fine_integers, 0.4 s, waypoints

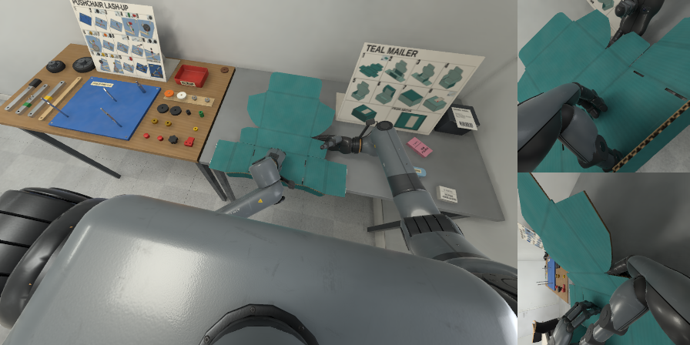R 531 -125 879, -45 89 8, 62 38 -68, 96, tips 17 -11 122, 29 107 123, 6 106 125, -18 105 121. L 426 8 820, 7 0 -100, -99 16 -7, 68, tips 19 -2 123, 27 -87 125, 6 -86 124, -16 -88 121. Base. Head 12 66. Camera 106 13 1455, 41 9 -91, 21 -98 0
53089,-12526,87873,-11989,-9002,-2745,9600,1706,-1127,12243,2912,10660,12325,560,10589,12492,-1785,10543,12098,42642,751,81977,-20059,23483,-740,6802,1861,-202,12276,2723,-8695,12454,560,-8613,12388,-1630,-8843,12140,0,0,0,2104,11455

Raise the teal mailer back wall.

51393,-13146,87391,-11075,-13095,-3251,9600,1712,-1206,12221,2815,10083,12512,560,10586,12497,-1738,10587,12105,42546,853,80364,-20307,23778,-118,6694,1740,-600,12404,2780,-8784,12535,560,-9090,12591,-1614,-8862,12141,10,-1,-1,2104,11455
